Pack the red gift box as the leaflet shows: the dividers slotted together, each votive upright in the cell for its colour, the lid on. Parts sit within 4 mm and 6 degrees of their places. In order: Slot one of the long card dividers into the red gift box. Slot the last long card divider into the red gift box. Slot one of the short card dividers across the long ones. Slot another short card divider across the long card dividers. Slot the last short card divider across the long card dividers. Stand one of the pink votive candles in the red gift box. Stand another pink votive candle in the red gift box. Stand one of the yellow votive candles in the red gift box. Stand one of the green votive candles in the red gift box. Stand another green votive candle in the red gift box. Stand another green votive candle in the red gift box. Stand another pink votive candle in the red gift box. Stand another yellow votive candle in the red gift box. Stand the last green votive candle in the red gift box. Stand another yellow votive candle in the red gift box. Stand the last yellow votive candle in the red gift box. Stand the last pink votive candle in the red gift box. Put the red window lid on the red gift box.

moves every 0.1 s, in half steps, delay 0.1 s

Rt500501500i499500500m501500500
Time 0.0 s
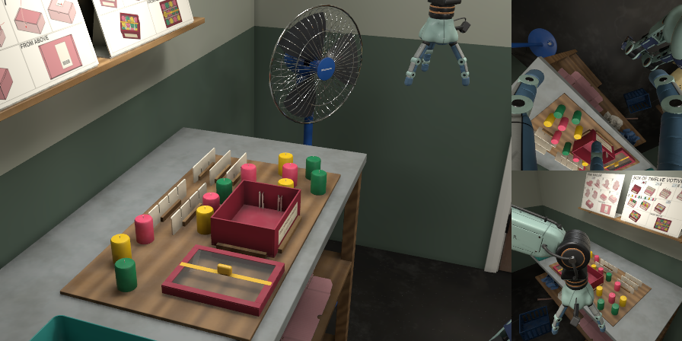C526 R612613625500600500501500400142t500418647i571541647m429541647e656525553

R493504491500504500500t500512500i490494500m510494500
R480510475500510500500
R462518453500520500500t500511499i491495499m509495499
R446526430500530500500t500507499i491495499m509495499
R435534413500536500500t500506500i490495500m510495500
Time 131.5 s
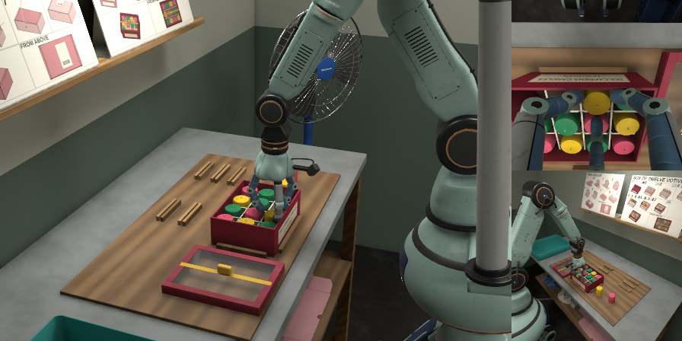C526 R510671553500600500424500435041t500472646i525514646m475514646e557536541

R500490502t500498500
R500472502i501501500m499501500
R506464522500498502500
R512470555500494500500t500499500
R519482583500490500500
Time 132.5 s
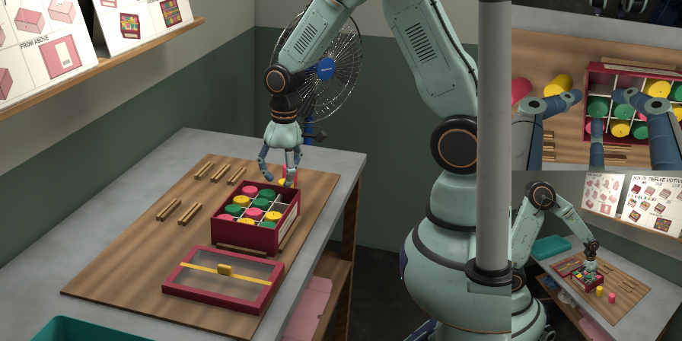C526 R516664583500600499433499426045t500470646i527515646m474515646e563534550

R516516573502492500500
R512516553502496500500
R506512532502498500500
hold
R500500502
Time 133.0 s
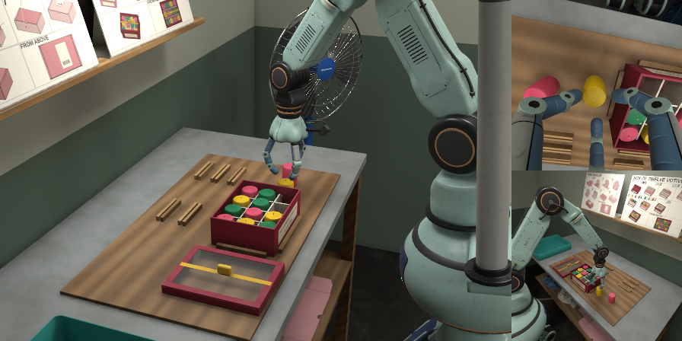C526 R519668598500600500436500423045t500470646i527515646m474515646e561539559

hold
R500500500
R498508502t500495500i504502500m496502500
R496524506
R496534506
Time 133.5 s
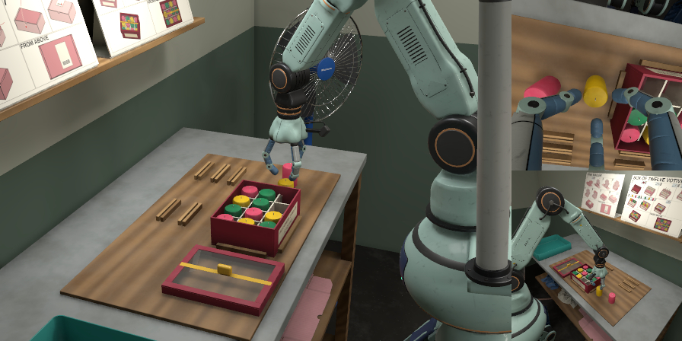C526 R519669598500600500436500423049t500467646i528516646m472516646e561539559

R498534504
R500524500
R500510498
hold
hold
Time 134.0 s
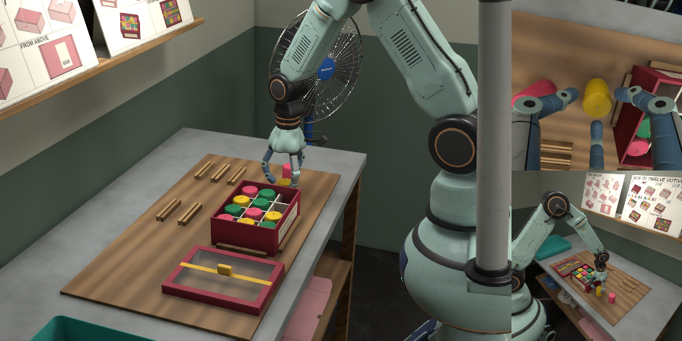C526 R519675599500600500436500423054t500465646i530517646m470517646e557543563

hold
Rt500504500i496498500m504498500
hold
Rt500504500i496498500
Rt500504500i496498500m503498500
Rt500504500i496498500m503498500
Rt500504500i496498500m503498500
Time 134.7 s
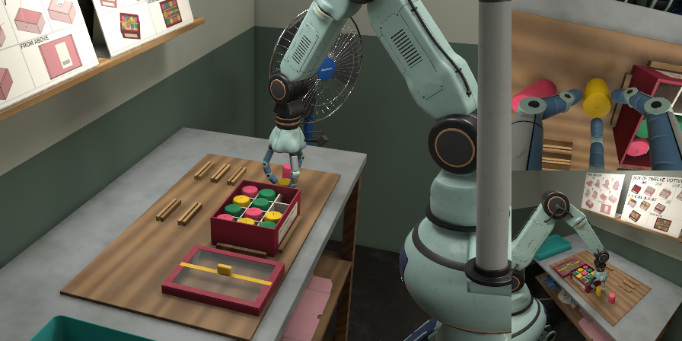C526 R519675599500600500436500423042t500471646i525514646m475515646e557543563

Rt500504500i496498500m503498500
Rt500504500i500500501m499501500
Rt500501499i497498499m502499499
R500502500t500506498i491495496m509495497
Rt500510496i484491493m516491494
Rt500512495i483490492m517490492
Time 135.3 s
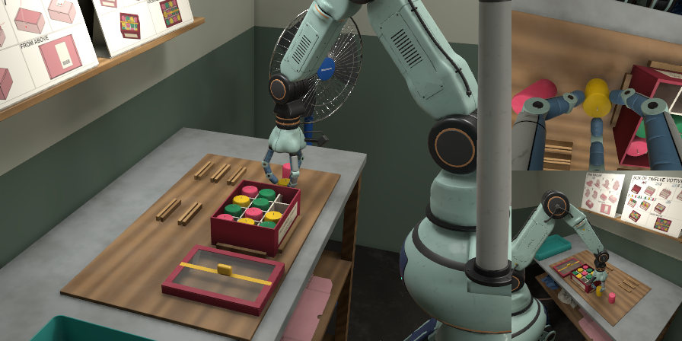C526 R519675599500600500436500423038t500474646i523513646m476514646e557543563

R500488500i484491493m516491493
R500468500
R500444498500504500500t500511496
R500420496500510500500
R501410482500522500500
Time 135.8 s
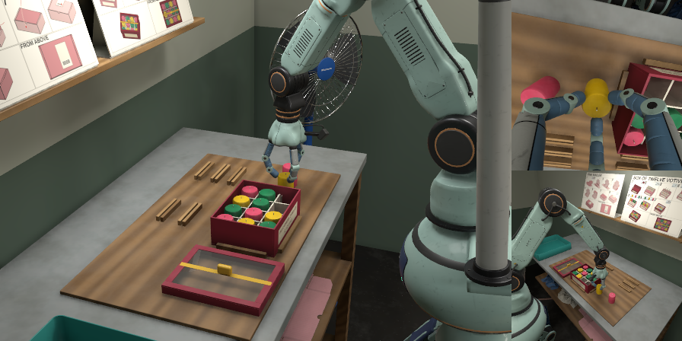C526 R519666598500600500435500424036t500475646i522513646m476513646e562537558

R501416460500534498500
R499442436500542498500
R498482420500542500500
R498510422500534500500
R499516440498524500500
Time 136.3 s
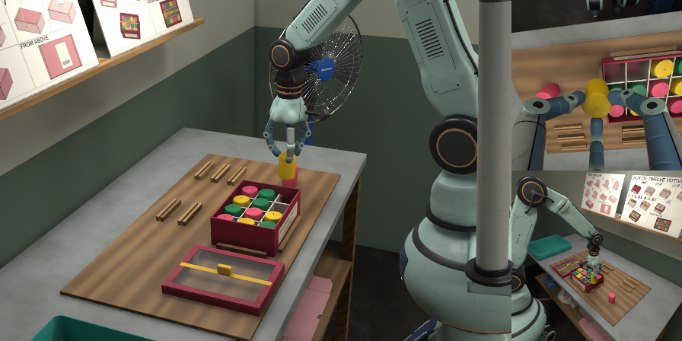C526 R519652584500600501414500449036t500475646i522513646m476513646e571529546

R501512464498514500500
R501506486
hold
hold
hold
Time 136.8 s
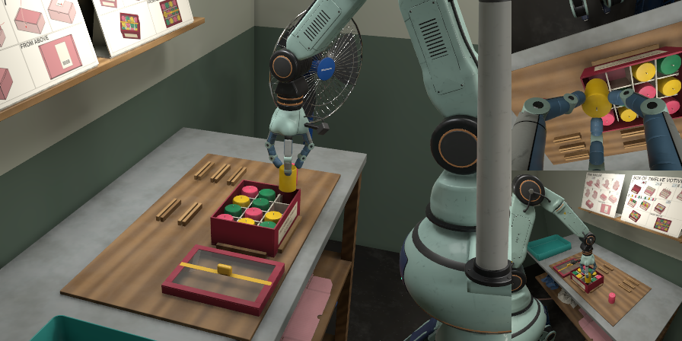C526 R519654577500600500410500457036t500475646i522513646m476513646e571529545

R500516500i484493493
R500536500
R498550500
R498554500
R500548498
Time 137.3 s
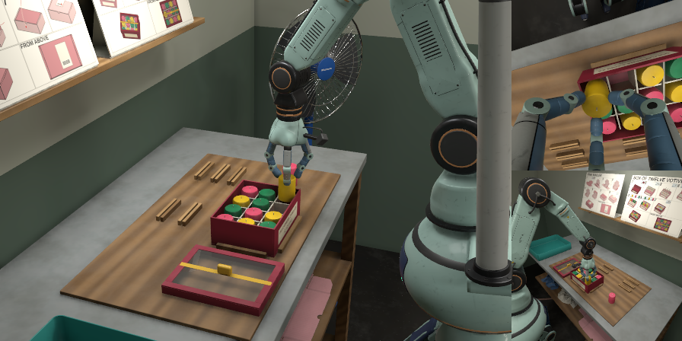C526 R518664577500600500410500457036t500475646i522513646m476513646e564533548

R502536498
R500520498
R500506500
hold
hold
Rt500508497i488494495m512493495
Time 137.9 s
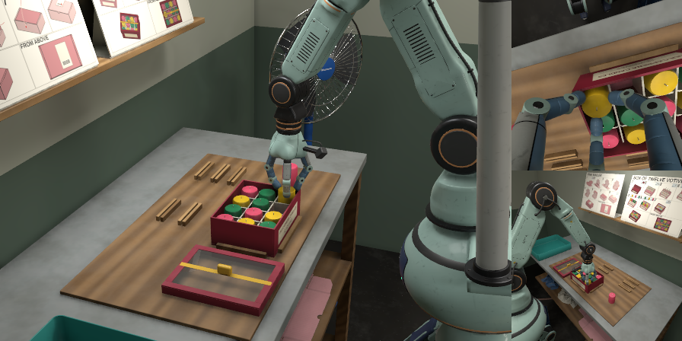C526 R519669577500600500410500457036t500475646i522513646m476513646e561535550

Rt500503499i496498499m504498499
Rt500499500i501501500m499501500
Rt500497500i502501500m498501500
Rt500498500
hold
R500496500t500499500i502501500
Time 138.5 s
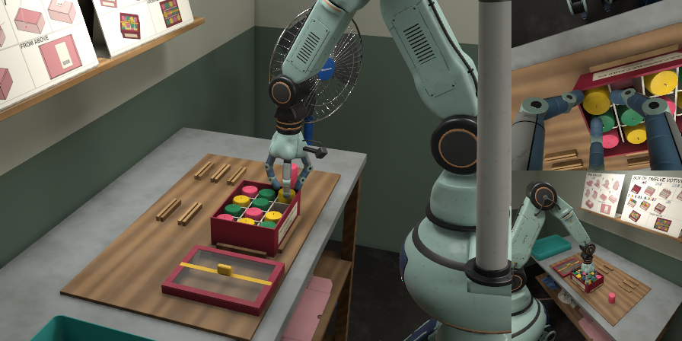C526 R519669577500600500410500457041t500472646i524514646m474514646e561535550

R500480500t500498500
R501464508m500501500
R503462540
R506468574i501500500
R508482598
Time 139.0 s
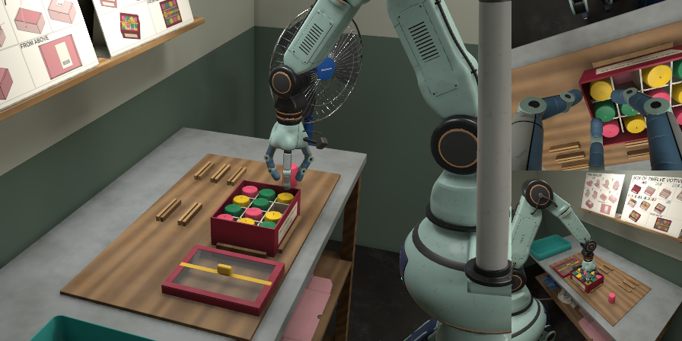C526 R519662582500600500410500457044t500470646i526515646m474515646e565533551

R510494608
R510502608
R510504606
R508514598
R507526588
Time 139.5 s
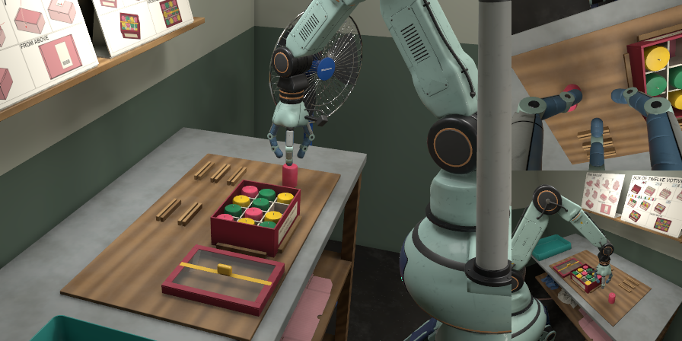C526 R521661611500600500410500457044t500470646i526515646m474515646e563540565

R505532564
R503530538
R501518516
R500506504
hold
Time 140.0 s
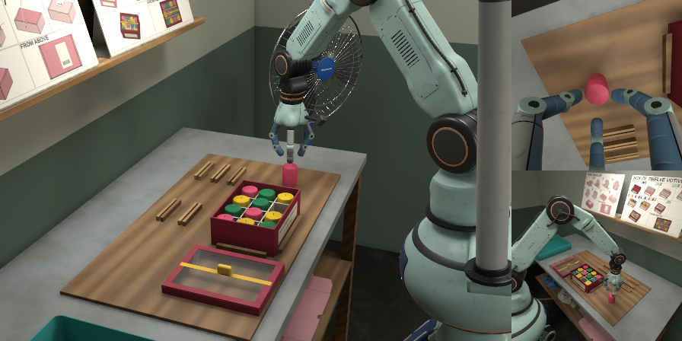C526 R522667623500600500410500457044t500470646i526515646m474515646e561545572

hold
R502516498t500495500i504502500m496502500
R502530498
R500534500
R500530500
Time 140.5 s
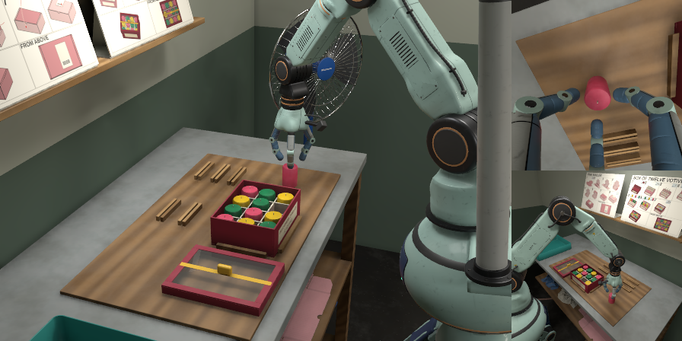C526 R523672623500600500410500457052t500466646i529517646m471517646e560547573

R500518500
R500506500
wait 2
Rt500504500i496498500m503498500
hold
Ri496498500m503498500
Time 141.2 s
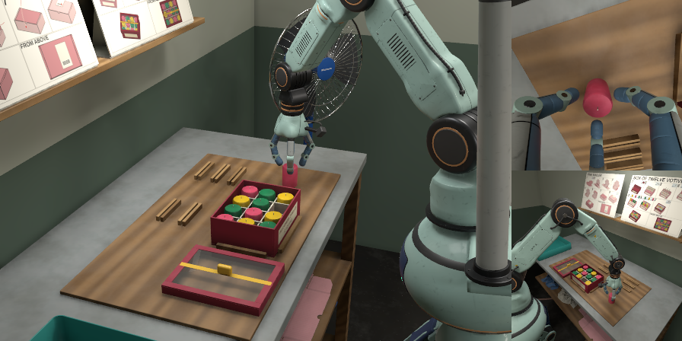C526 R523675623500600500410500457050t500467646i529516646m471517646e558549575

Rt500503500i496498500m503498500
Rt500503500i496498500m503498500
Rt500503500i496498500m503498500
Rt500503500i496498500m503498500
Rt500503501i500501500m499501501
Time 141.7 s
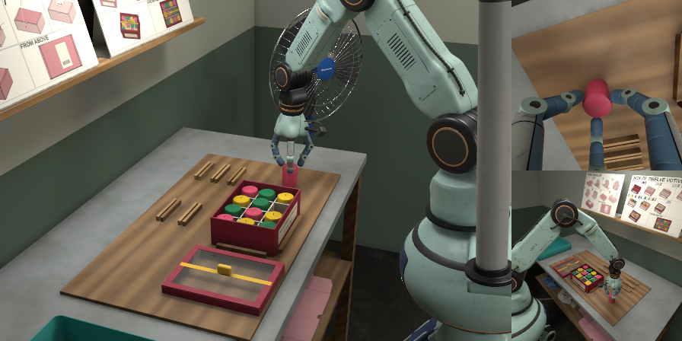C526 R523675623500600500410500457040t500472646i524514647m475514646e558549575

Rt500503501i501501500m499501500
Rt500504501
Rt500502499i496497499m504498499
Rt500505497i490494496m509495497
Rt500508496i486492495m514492495
hold
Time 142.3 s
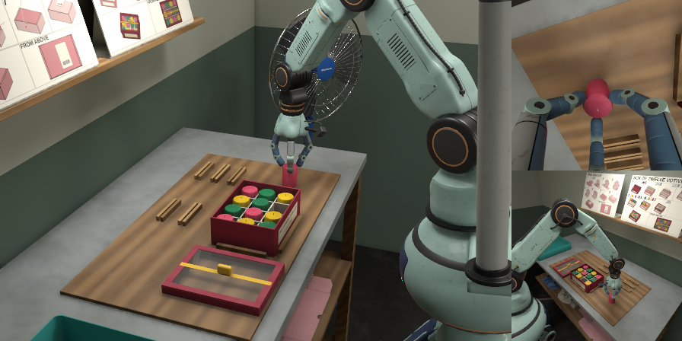C526 R523675623500600500410500457038t500475646i523513646m475514646e558549575

R500490500t500509497
R500472500
R500448494i487493495m513493495
R497426484500498500500
R495420464498494500500t500510496i485492494m515491494
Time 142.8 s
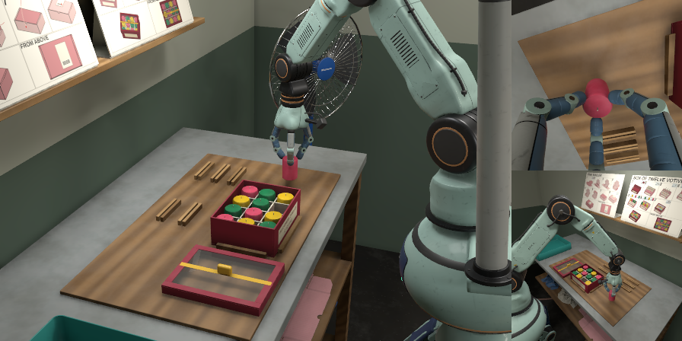C526 R522664621500600501410500456036t500475646i523513646m476513646e562543570

R493432440498490498500t500512496i484491493m517491493
R488452421500488498500
R485474407500486500500
R486490399498486500500
R486496397498486500500
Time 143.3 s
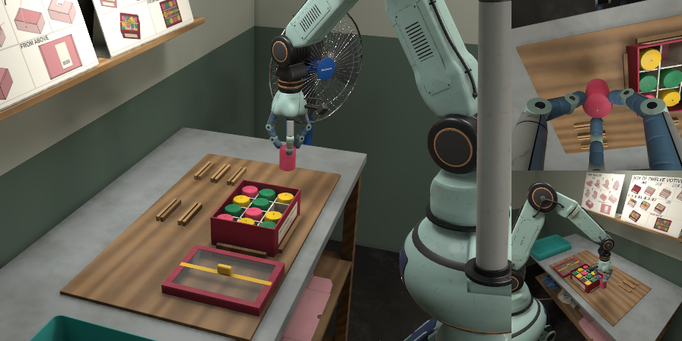C526 R519653600500600500415500447036t500476646i523513646m476513646e567533554

R484500397498488500500
R484502401498488500500
R487502407498488500500
R487502413498488500500
R490504429498490500500
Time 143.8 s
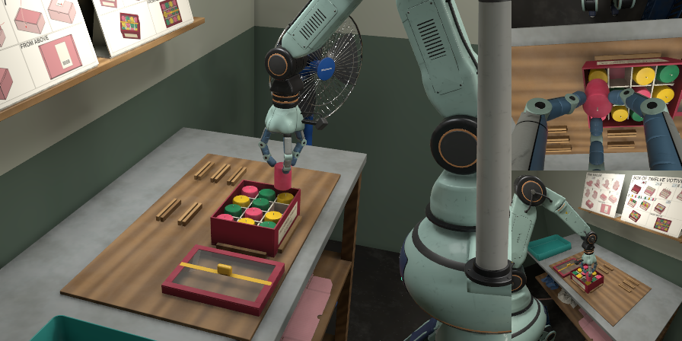C526 R516654573500600500422500437036t500476646i523513646m476513646e570529543

R492504446t500511495m516490493
R496502468500498500500
R499500486
R500500496498500500500
hold
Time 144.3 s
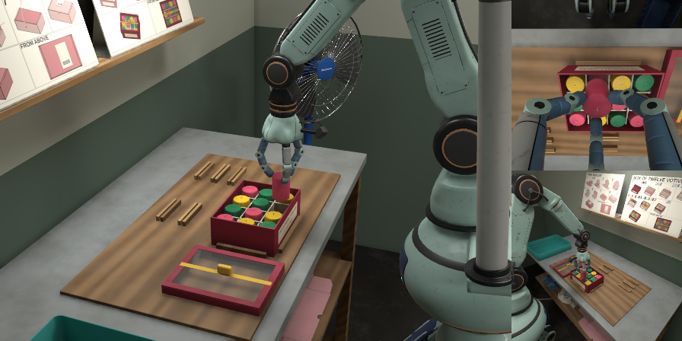C526 R515654565500600501424500435036t500475646i523513646m476513646e570529541

hold
R500514500
R500528498
R500540498
R500546500
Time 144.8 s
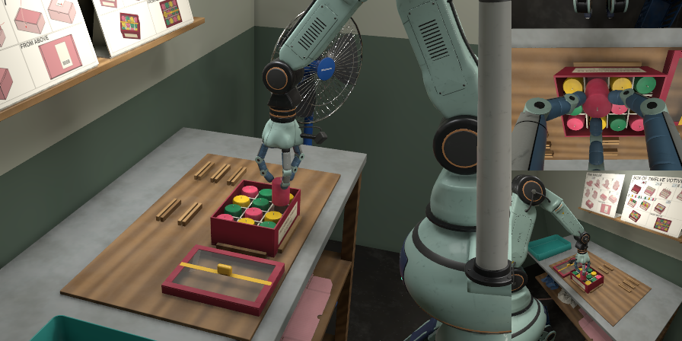C526 R515660565500600500424500435036t500475646i523513646m476513646e566531543

R500548502
R498546502
R498538500
R500528498
hold
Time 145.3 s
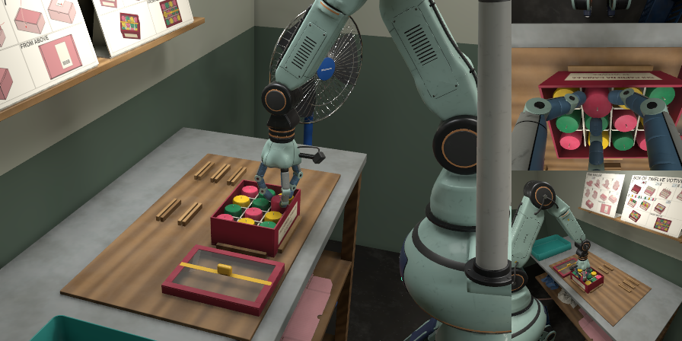C526 R514670565500600500424500435036t500475646i523513646m476513646e559535546

R500504500
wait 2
Rt500508497i488493495m512492495
Rt500503499i496498499m504497499
Rt500499500i501501500m499501500
Rt500497500i503502500m497502500
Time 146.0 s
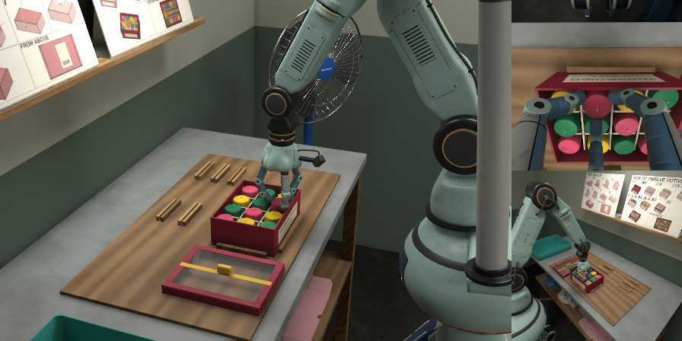C526 R514671565500600500424500435037t500474646i523513647m475513647e558536546

hold
hold
R500496500t500498500i501501500m501500500
R500482500t500498500m501500500
R498464500
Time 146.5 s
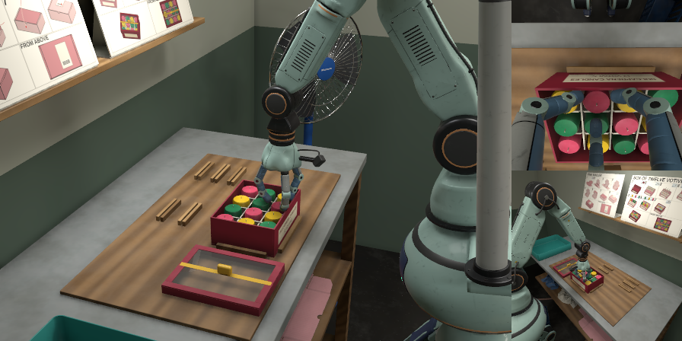C526 R514671565500600500424500435043t500471646i526515646m473515646e559535546

R488438499m500501500
R476420498
R462412499
R452410500
R452414498
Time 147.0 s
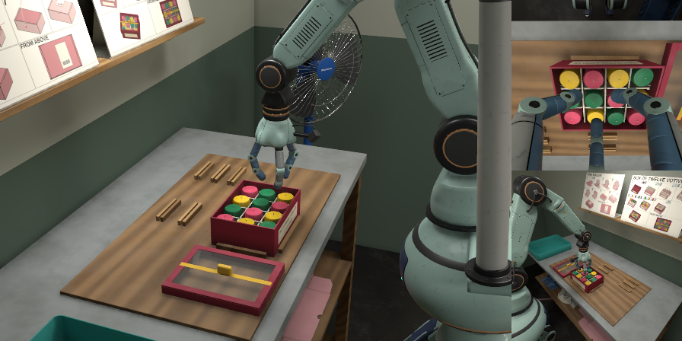C526 R509654565500600500424500435044t500470646i526515647m473515646e567530541

R456422497
R466442499
R476462500
R488480499
R496494500
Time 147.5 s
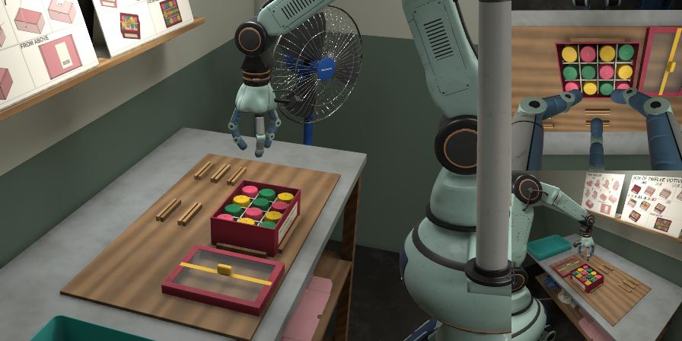C526 R499635564500600500424500435044t500470646i526515647m473515646e570528539

hold
hold
R495510484500496500500t500504500i496498500m504498500
R491520465500490500500
R485534443500482500500t500504500i496498500m504498500
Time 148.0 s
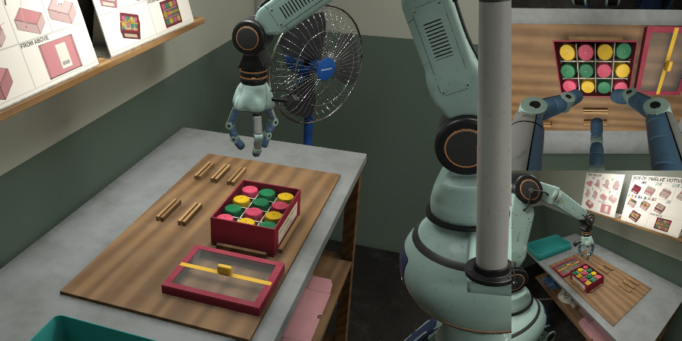C526 R498637561500600500426500433039t500473646i524514647m476514646e569529539

R480546423500478500500t500504500i496498500m504498500
R477554412500474500500t500501500i498498499m502499499
R475558406500472500500t500505498i492495497m507496497
R474558402498470500500t500501500i497498499m503498499
R474558402498470500500t500506498i492496497m508496497
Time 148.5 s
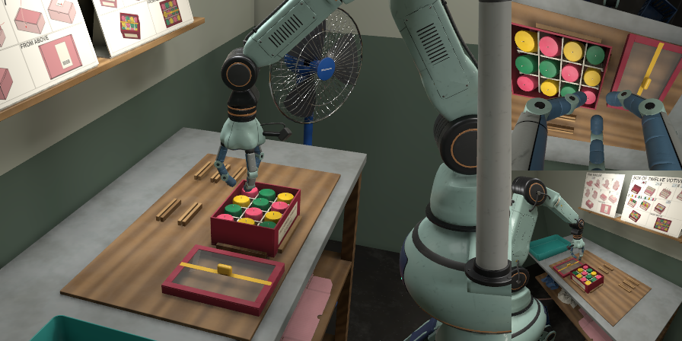C526 R492651537501600500445501417026t500478645i517510645m482511645e559533534

R474558404498472502500t500499501i503502502m498501502
R475558408498474502500t500502500i497498500m502499500
R477554416498478500500t500497502i505503503m496502503
R480550427498482500500i503502501
R486538447t500498501
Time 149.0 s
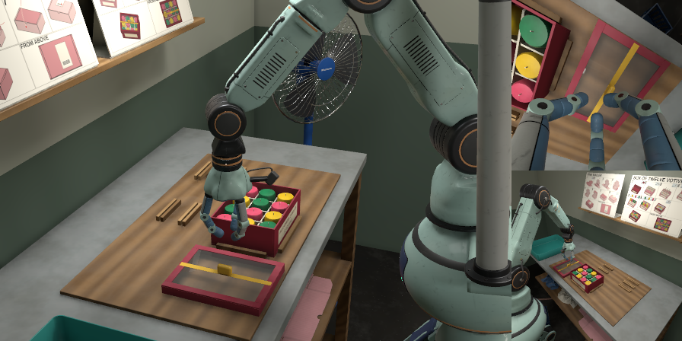C526 R485666513501600500465500406027t500478647i518510646m481511646e546542524

R491528465
R495514482
hold
hold
hold
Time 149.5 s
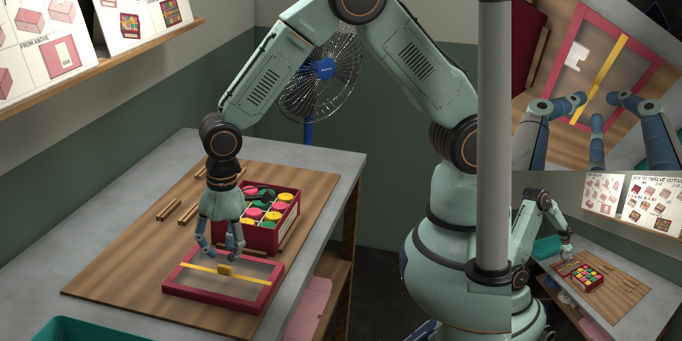C526 R484670508500600500466500406030t500477647i520512647m480511647e543545522

hold
R498514502
R498528502
R496538502
R498540502
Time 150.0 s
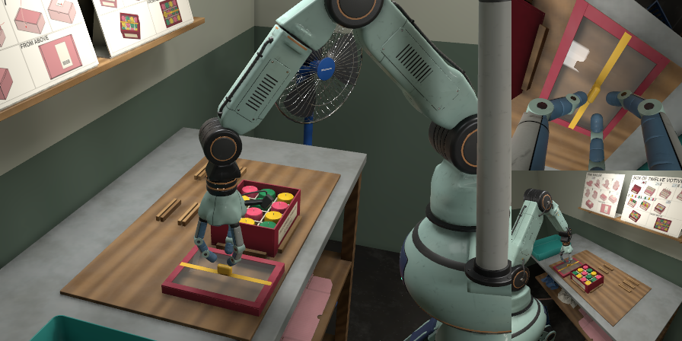C526 R484675508500600499466500406030t500477647i520512647m480511647e540547522

R500536502
R500528502
R500514502
hold
hold
